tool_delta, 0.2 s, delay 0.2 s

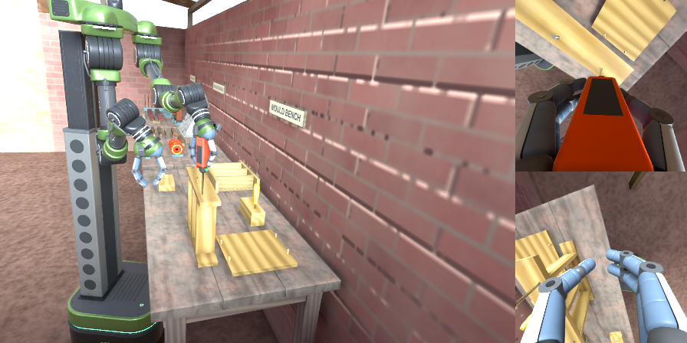R -327 403 1022, 6 99 -11, -99 4 -15, 16, tips 0 -17 146, 12 16 147, -12 16 147. L -166 348 1122, 1 100 2, 77 1 -64, 35, tips 0 26 145, 12 -26 146, -12 -25 146. Base. Camera 745, 3 31 95, 100 -8 0

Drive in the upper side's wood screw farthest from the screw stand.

R501499501500500500501t500500500i500499500m500500500 L500498519500499501486t500467485i500528490m500527490 B500500500
